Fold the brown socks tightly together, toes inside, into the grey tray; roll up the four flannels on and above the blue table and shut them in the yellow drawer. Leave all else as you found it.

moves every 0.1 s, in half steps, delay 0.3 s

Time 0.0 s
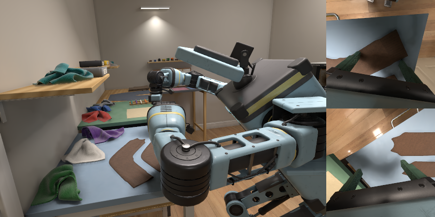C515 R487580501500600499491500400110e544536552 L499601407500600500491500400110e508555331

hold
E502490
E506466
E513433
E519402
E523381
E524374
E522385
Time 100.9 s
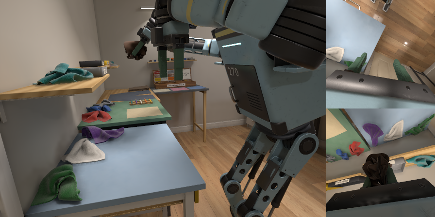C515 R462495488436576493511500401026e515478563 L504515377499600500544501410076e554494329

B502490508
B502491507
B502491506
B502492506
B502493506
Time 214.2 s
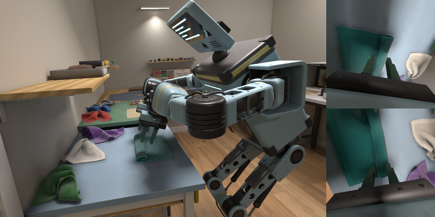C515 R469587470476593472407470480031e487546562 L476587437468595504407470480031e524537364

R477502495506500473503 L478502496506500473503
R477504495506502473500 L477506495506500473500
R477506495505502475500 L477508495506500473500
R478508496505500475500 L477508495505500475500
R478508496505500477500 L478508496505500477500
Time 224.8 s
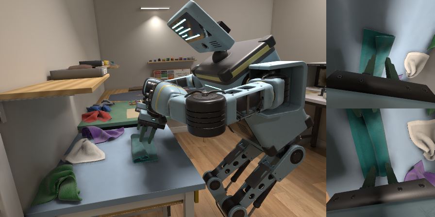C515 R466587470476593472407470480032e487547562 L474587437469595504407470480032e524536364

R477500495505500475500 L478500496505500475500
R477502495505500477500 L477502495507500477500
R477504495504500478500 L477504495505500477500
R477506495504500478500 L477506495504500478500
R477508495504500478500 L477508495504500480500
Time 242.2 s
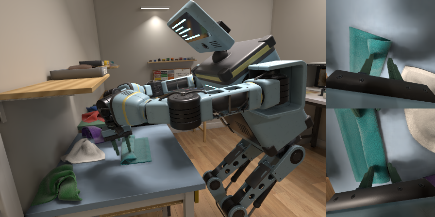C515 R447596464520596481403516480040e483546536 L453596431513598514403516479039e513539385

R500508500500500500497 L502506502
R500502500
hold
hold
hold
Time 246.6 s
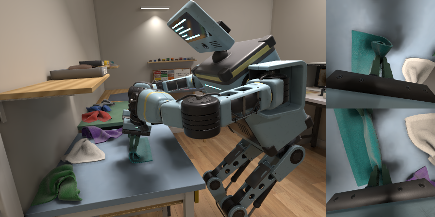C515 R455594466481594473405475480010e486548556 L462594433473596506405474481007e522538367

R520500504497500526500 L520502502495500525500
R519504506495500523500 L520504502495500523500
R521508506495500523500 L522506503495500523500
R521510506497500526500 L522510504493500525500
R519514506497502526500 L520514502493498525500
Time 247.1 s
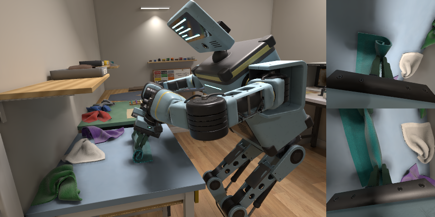C515 R461593467459586469414452482010e488550562 L468593434451587501414452482007e525539363

R517516506495502523500 L520516502495498523500
R514516503496500520500 L516516501496500520500
R510512502497500514500 L510512500497500514500
L504508501
hold
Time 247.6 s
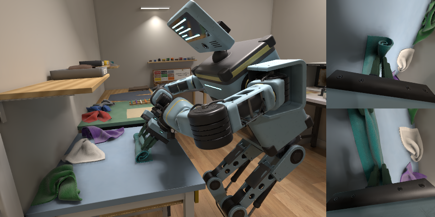C515 R467596468440571464428432485010e491557565 L474596435431572497429431485007e527546362

R500502502
hold
L500500498498500502500
R498502500502500502500 L498502500
R496502499501500504505 L496502499
Le497494504
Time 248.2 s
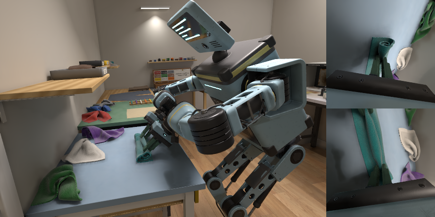C515 R468597469437568464431429486010e492559566 L475597435428569496432428486007e527547362

R500500500500500500510 L500498500500500500505
R500498500
R500498498500500500495 L500498500500500502505
R500496498 L500496500
R502496500500500500504 L502496500
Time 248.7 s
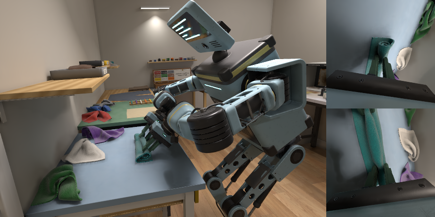C515 R467597469436568464432428485020e492559565 L474597435428569496432428486013e527546363

R506494501 L505494503
R512494502e498494500 L511494504
R520494502e498496502 L520494504
R525494505500500498503e500500500 L523494505500500498505
R522490504501500494500e498494500 L522490504501500494500
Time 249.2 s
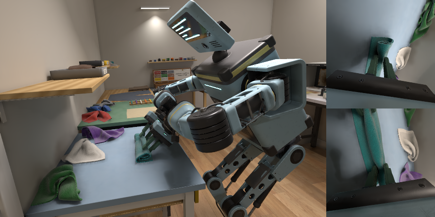C515 R468596469436567464433428485020e492558565 L475596436427568495433427486018e527546363

R514486503502500488504e494486499 L516486503502500488505
R508480502503500484500e493478496 L510482502502498482500
R506478501504500480505 L504476501504498478505
R504476501504500478500 L504476501504500478500
R504478499505500475505 L504478501505500477505
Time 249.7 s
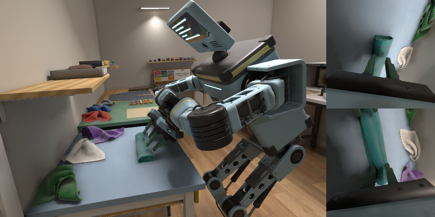C515 R473594470440572465428432484027e491557565 L481594437432573496428432485028e527544362

R502484500506502473500 L502484500505500475500
R500490500506500471505 L500490500506500471504
R496492499506500471500 L494492499507500469500
R490492498506500471504 L490492498507500469505
R484494497507500469500 L486494497506500471500
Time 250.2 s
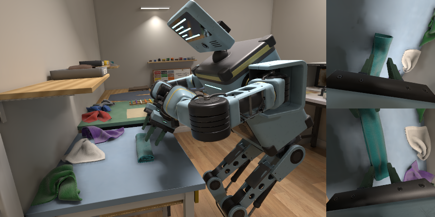C515 R474588470458585469415451482042e489550564 L481588437450587499415451482041e526538362

R482496496506500471504 L482496496506500471504e492490509
R480496496506500473500 L478496496508500473500e489488514
R478496496505500475504 L477496495507500475503e488498516
R477498495505500477500 L477498495505500477500e488500516
R477498495504502478500 L478500496504500478500
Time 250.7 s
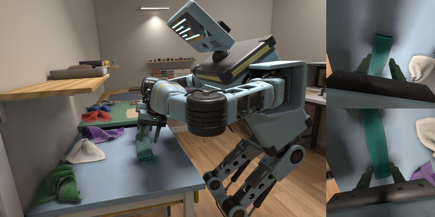C515 R471586469483595474405478480050e487547560 L478586436477597505404478480051e525536364

R482498496504500482500 L482498496503500484500
R488498498502500488500 L488498498502500490500
R494500499 L494500499501500494500
hold
hold
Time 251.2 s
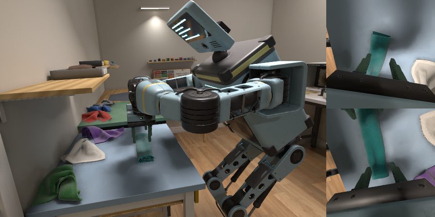C515 R465586468503598478402498479054e485546554 L472586435496599510402498480054e521535368

hold
R498496508 L502506502498500500507
R494490517 L503512505496500499519
R492482527498500500500 L505518507
R491476533 L505522507496500499512
R492474537 L505524507496500499500
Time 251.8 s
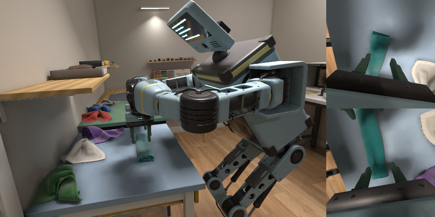C515 R465585468504598479402500480054e485545553 L472586435498600510402500479060e521536369

R494478540 L505524507496500499504
R493480542500500502500 L505526503496500499500
R495480542499500504500 L502526500
R497482542499500506500 L500524500
R497484542499500506500e516486542 L500524500
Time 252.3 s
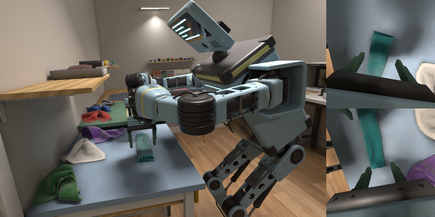C515 R462580477504597478402499480054e486543561 L473592437499600506402500480088e520538371

R497486542499500506500 L502524500
R500488541499500506500 L500524500
R501492535499500506500 L500520500
R501494525 L500514500
R500498512
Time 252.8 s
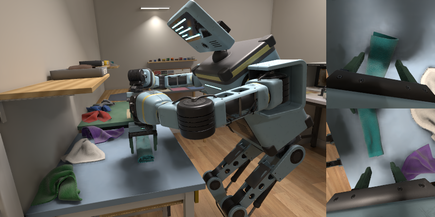C515 R461575489499597476402494480054e490540572 L474599437499600505402500480088e520541372

R499500504
hold
hold
L500500500500500500493
hold
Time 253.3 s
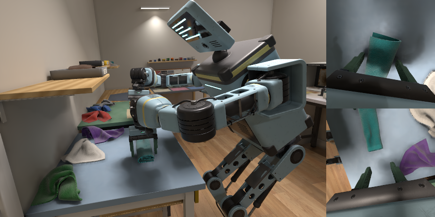C515 R461573495496597476402491480054e493540577 L474602437499600505402500480088e520543372

hold
hold
L500500500500500500487
hold
hold
hold
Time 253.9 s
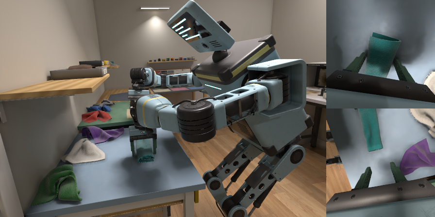C515 R461573495497597476402491480054e493540577 L473602437499600505402500480081e520543372

L500500500500500500490
L500500500500500500490
L500500500500500500495
hold
hold
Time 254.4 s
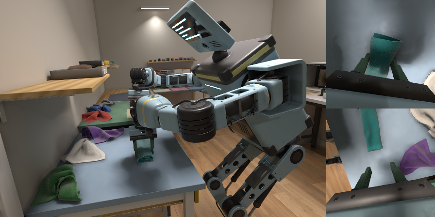C515 R461573495496597476402491480054e493540577 L474602437499600505402500480058e520543372

hold
L500500500500500500490
hold
L500500500500500500497
hold
hold
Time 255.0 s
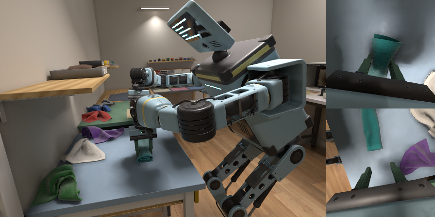C515 R461573495496597476402491480054e493540577 L474602437499600505402500480043e520543372

hold
L500500500500500500490
L500500500500500500490
L500500500500500500497
hold
hold
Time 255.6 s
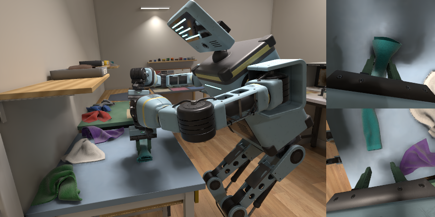C515 R461573495496597476402491480054e493540577 L473602437499600505402500480031e520543372

hold
L500500500500500500490
L500500500500500500490
hold
hold
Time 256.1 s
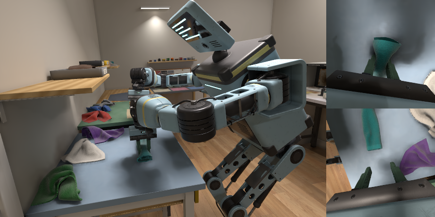C515 R461573495496597476402491480054e493540577 L473602437499600505402500480028e520543372

hold
hold
L500500500500500500503
hold
hold
L500500500500500500497
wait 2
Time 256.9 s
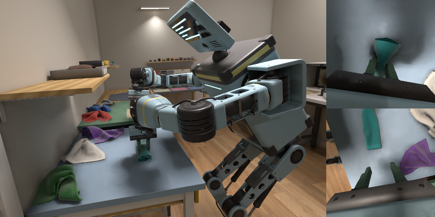C515 R461573495496597476402491480054e493540577 L473602437499600505402500480024e520543372

L502498490
L504496480
L507496469
L508496461
L509498457
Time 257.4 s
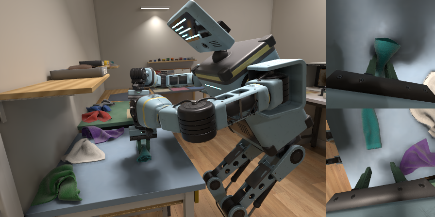C515 R461573495497597476402491480054e493540577 L474601435499600505402500480022e521543370

L507500455e521490468
L507500455
L507498457
L507500457
L507500457
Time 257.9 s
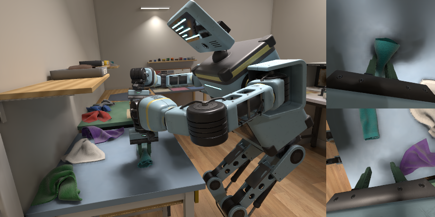C515 R461573495497597476402491480054e493540577 L476601425499600505402500480022e525542363

L507500457
L507500457
L505502454
L505502454498500500500
L507500457
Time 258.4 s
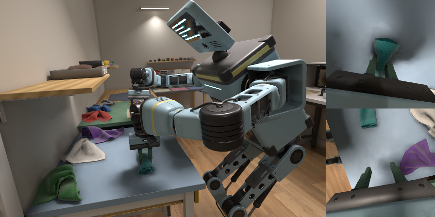C515 R461573495496597476402491480054e493540577 L478601413499600505402500480022e532541356

L507500458
L505502466
L503502476
L500500488e508492493
hold
